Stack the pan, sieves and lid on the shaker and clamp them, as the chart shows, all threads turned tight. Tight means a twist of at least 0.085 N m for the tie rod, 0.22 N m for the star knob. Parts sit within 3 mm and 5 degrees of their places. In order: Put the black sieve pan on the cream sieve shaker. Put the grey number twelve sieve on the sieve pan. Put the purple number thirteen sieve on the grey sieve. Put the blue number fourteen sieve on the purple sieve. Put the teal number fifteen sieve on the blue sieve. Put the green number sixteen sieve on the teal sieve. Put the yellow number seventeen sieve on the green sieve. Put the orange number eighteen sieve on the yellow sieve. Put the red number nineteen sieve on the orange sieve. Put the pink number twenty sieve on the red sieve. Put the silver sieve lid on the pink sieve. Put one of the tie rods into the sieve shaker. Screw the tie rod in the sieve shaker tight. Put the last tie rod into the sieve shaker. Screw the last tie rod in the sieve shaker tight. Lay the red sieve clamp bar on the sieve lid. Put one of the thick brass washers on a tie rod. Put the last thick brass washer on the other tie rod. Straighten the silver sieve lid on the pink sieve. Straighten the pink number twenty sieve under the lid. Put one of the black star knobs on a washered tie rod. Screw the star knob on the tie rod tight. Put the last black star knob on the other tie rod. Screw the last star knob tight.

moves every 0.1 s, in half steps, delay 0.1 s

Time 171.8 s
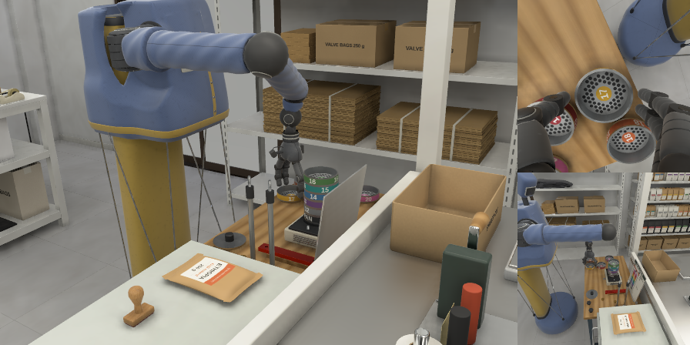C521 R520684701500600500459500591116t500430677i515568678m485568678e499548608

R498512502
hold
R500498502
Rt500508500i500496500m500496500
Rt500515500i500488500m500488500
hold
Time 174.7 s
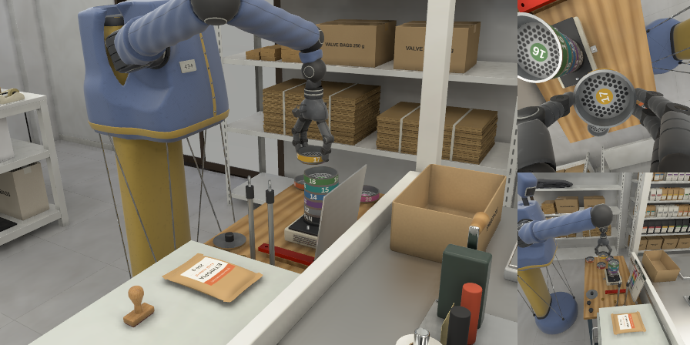C521 R538634662500600501444499583094t500441677i515558678m485557678e469511589

R542458406498488500500
R542478410498488500500
R534490430498492500500
R522494454498494500500e494498496
R510496480e498496500
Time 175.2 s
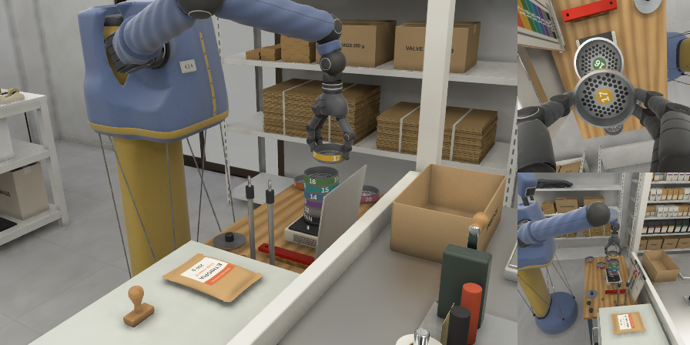C521 R548627638499600501436499577094t500441677i515558678m485557678e461506585

hold
hold
hold
R488502494
R474508482
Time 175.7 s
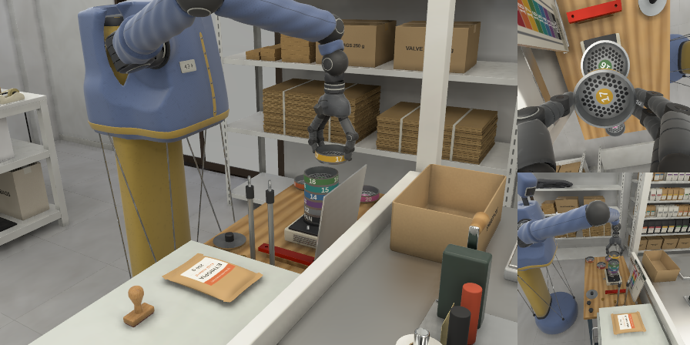C521 R549627636500600500435500576094t500441677i515558678m485557678e460505585

R460512468
R454514462
R466518474
R482522488
R494522500e500514494
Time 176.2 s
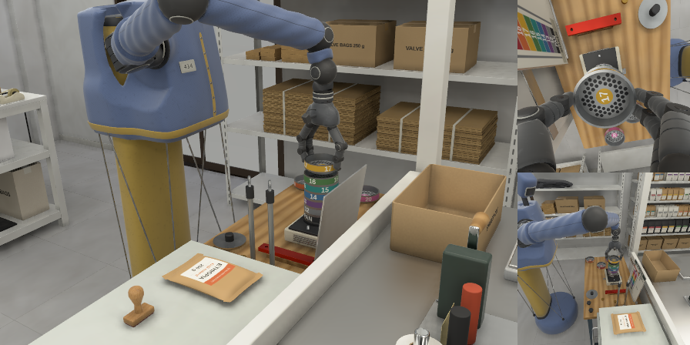C521 R540632628500600500435500576094t500441677i515558678m485557678e451508579

R500520504t500524498i500480499m500481499e504512498
R500512504t500508500i500493500m500494500e502508498
Rt500499500i500501500m500501500
Rt500498500i500502500m500502500
Rt500497500i500503500m500503500
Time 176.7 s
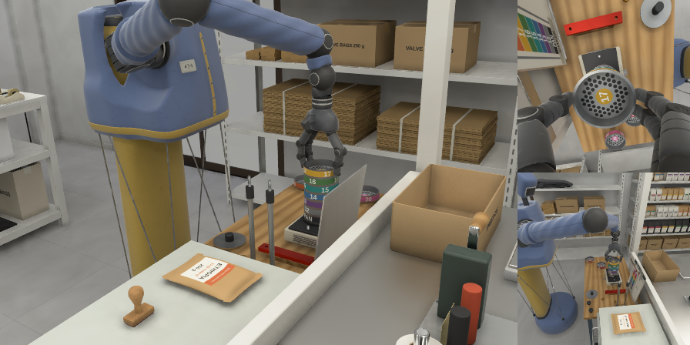C521 R539635628500600500435500576098t500439676i515560678m485559678e451510578

Rt500497500i500504500m500504500
R500498504500500500500t500496500i500504500m500504500
Ri500502500
Rt500499500
R498496502
hold
